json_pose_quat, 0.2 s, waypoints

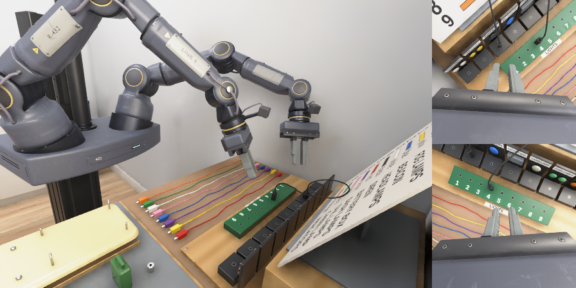R 599 90 121, 44 11 -89, 24 -97 0, 16. L 694 251 122, 23 -39 -89, -87 -50 0, 16. Base. Camera 760 -419 382, -45 83 -34, 86 50 7
{"right": {"position": [0.599, 0.090, 0.121], "rotation": [0.028, -0.965, -0.117, -0.231], "gripper": 0.016}, "left": {"position": [0.694, 0.251, 0.122], "rotation": [0.114, 0.841, -0.488, 0.201], "gripper": 0.016}, "base": [0.000, 0.000, 0.000]}

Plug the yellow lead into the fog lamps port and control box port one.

{"right": {"position": [0.591, 0.070, 0.132], "rotation": [0.030, -0.970, -0.174, -0.167]}, "left": {"position": [0.687, 0.260, 0.133], "rotation": [0.091, 0.833, -0.528, 0.142]}}
